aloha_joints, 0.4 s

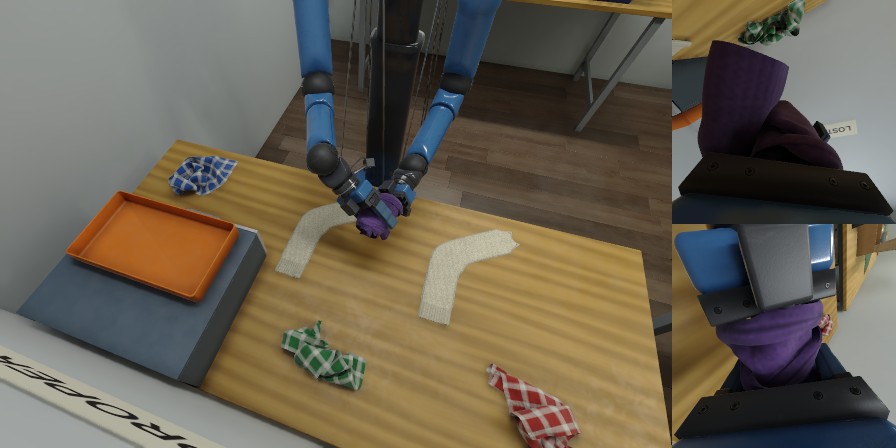R joints -23 18 85 40 -72 34, 549 135 171, 18 74 -64, 12 63 77, 65. L joints -10 -13 96 161 -9 166, 559 121 184, 97 -22 3, 17 82 54, 12. Torso joints 750. Base. Camera 1004 201 885, -50 -21 -84, -33 94 -4
[-0.171, -0.228, 1.679, 2.815, -0.159, 2.890, 0.12, -0.408, 0.316, 1.479, 0.696, -1.258, 0.585, 0.69, 0.750, 0.000, 0.000, 0.000]

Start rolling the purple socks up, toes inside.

[-0.169, -0.250, 1.698, 2.808, -0.163, 2.899, 0.14, -0.405, 0.318, 1.476, 0.698, -1.257, 0.582, 0.67, 0.750, 0.000, 0.000, 0.000]
